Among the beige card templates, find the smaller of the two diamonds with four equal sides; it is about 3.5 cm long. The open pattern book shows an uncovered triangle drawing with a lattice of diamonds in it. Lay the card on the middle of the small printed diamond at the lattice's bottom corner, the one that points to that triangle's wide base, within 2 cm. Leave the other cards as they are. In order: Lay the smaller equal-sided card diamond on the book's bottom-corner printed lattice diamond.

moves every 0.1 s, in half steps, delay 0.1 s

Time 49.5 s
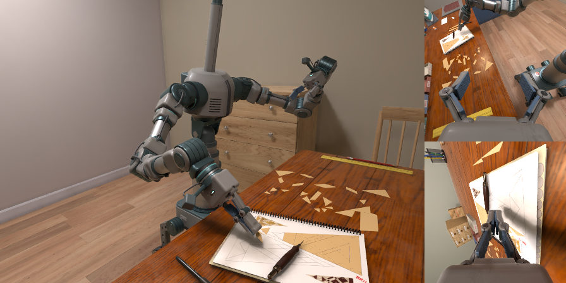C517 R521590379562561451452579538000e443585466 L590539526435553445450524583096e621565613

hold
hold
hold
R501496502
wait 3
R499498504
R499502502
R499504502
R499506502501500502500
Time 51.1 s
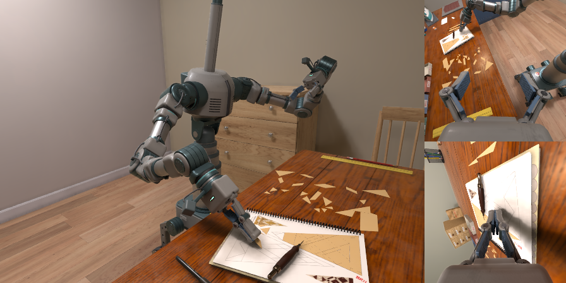C517 R521595379562562451451579538000e442586467 L590539526435553445450524583096e621565613

R499502502
R499502502
R501496502
hold
hold
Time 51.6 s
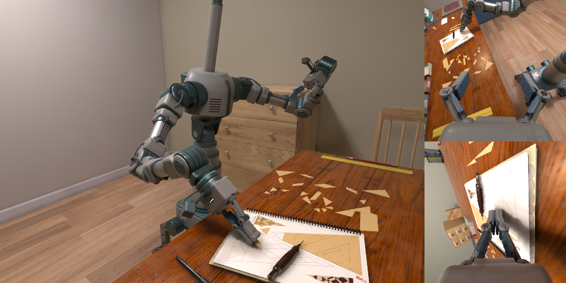C517 R521595379562562451451579538000e442586467 L590539526435553445450524583096e621565613

hold
hold
hold
R499496502500500500510
R499496502500500500504
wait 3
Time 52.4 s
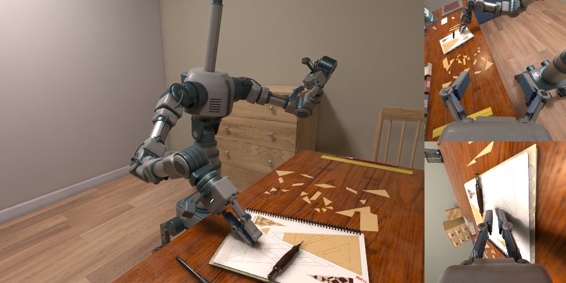C517 R521595379562562451451579538010e442586467 L590539526435553445450524583096e621565613

R497494505
R492494509
R487494512
R484492515
R480488518
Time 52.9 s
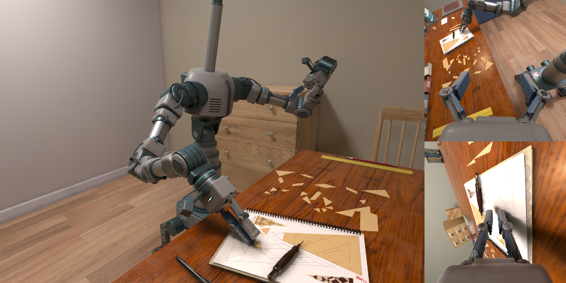C517 R519595380562562451451579538010e439586468 L590539526435553445450524583096e621565613

R477482521500500500540
R475474522500500500540
R474466524500500500540
R474458524500500500540
R475452522500500500540e484490501
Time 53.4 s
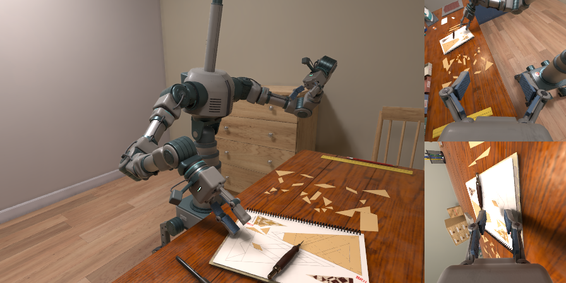C517 R512589386562562451452579538057e430584470 L590539526435553445450524583096e621565613

R477450519500498500530
R480450518
R486458515500500500500
R490472509
R495482506
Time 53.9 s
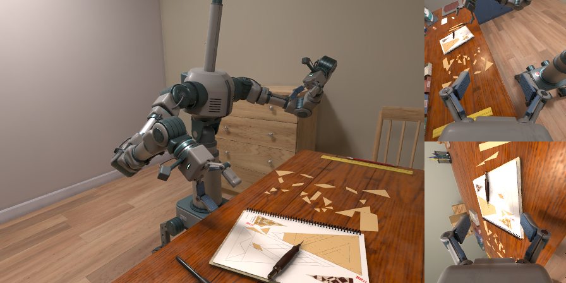C517 R507577390562561451452579538096e426581469 L589539526435553445450524583096e621565613

hold
hold
hold
hold
hold
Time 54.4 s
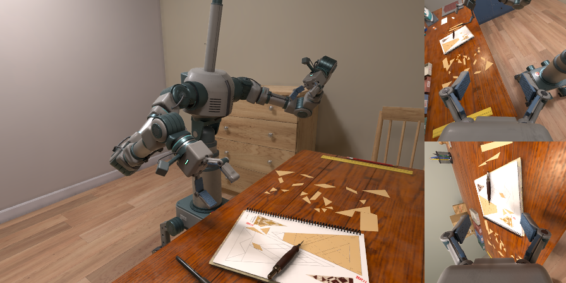C517 R507576390562562451452579538096e426580469 L590539526435553445450524583096e621565613

hold
hold
hold
hold
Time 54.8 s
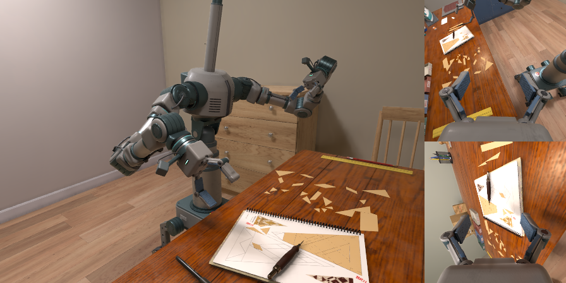C517 R507576390562562451452579538096e426580469 L590539526435553445450524583096e621565613

R499496502
done
